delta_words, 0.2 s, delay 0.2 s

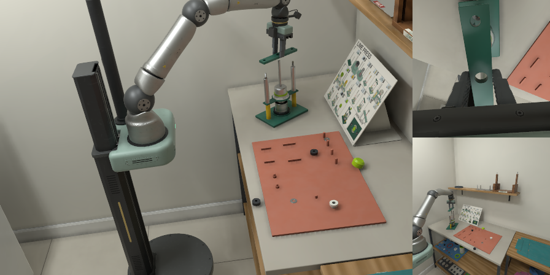R 199 787 1812, -9 99 -5, 55 1 -84, 32. Base. Camera 1086, -7 54 84, 99 13 0

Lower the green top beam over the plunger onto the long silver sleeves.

R down 4 tipaway 0 close 10 B500500500
